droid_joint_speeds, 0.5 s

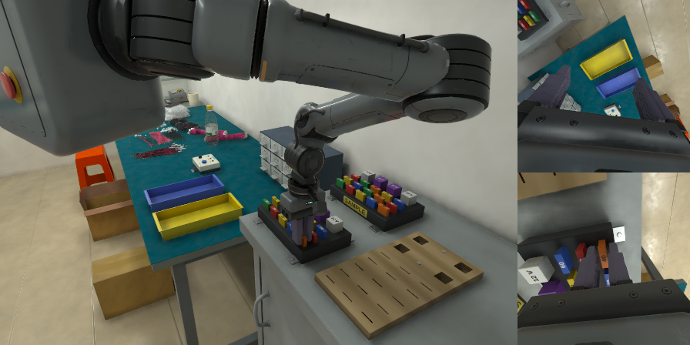R joints 74 51 -110 118 -65 -24 88, 335 -242 60, 0 0 -100, -91 42 0, 18. L joints 149 41 -121 139 -65 36 -152, 320 184 416, 0 0 -100, -42 91 0, 94. Torso joints 724. Base. Camera -226 -577 550, 69 57 -44, 62 -78 -3

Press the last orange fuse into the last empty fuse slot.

[0.25, 0.07, 0.08, 0.30, -0.27, 0.17, 0.27, 0.81, 0.00, 0.00, 0.00, 0.00, 0.00, 0.00, 0.00, 0.00, -0.001, 0.000, 0.000, 0.000]
